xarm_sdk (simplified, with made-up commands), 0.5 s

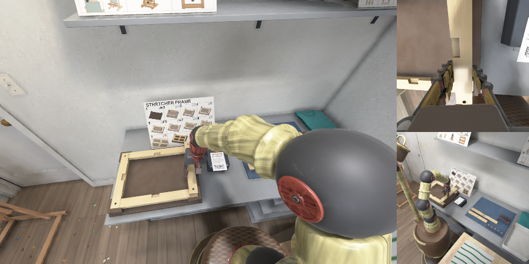R 403 225 912, -3 16 -99, 13 -98 -16, 39. Base. Camera 52 194 1614, 66 -1 -75, -1 -100 0
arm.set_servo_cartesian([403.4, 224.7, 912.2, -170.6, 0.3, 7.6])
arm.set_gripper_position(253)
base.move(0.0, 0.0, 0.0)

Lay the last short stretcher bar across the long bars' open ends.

arm.set_servo_cartesian([403.5, 224.7, 892.3, -170.2, 0.2, 7.5])
arm.set_gripper_position(0)
base.move(0.2, 0.1, 0.0)
